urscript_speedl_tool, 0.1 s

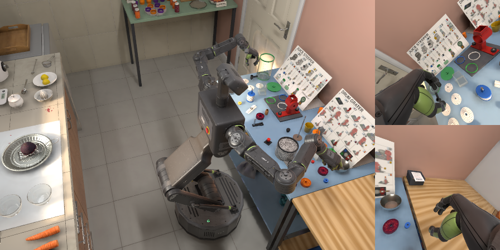R 758 1347 1004, 20 97 10, 86 -13 -49, 36, tips 15 21 125, 23 72 125, 6 72 125, -10 40 67, -21 39 60. L 461 1325 1879, 0 100 -1, -99 0 -17, 36, tips 15 -22 124, 23 -72 125, 6 -73 125, -10 -40 66, -21 -39 60. Base. Camera 1569, 0 72 69, 100 0 0

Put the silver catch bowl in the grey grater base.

speedl(in_tool([0.000, 0.000, 0.000, 0.00, 0.00, 0.00]), a=5) # right
rq_move(159) # right
set_thumb([0.000, 0.000, 0.000]) # right
set_index([0.000, 0.000, 0.000]) # right
set_middle([0.000, 0.000, 0.000]) # right
set_ring([0.000, 0.000, 0.000]) # right
set_little([0.000, 0.000, 0.000]) # right
speedl(in_tool([0.000, 0.000, 0.000, 0.00, 0.00, 0.00]), a=5) # left
rq_move(160) # left
set_thumb([0.000, 0.000, 0.000]) # left
set_index([0.000, 0.000, 0.000]) # left
set_middle([0.000, 0.000, 0.000]) # left
set_ring([0.000, 0.000, 0.000]) # left
set_little([0.000, 0.000, 0.000]) # left
set_base([0.005, -0.303, 0.01])
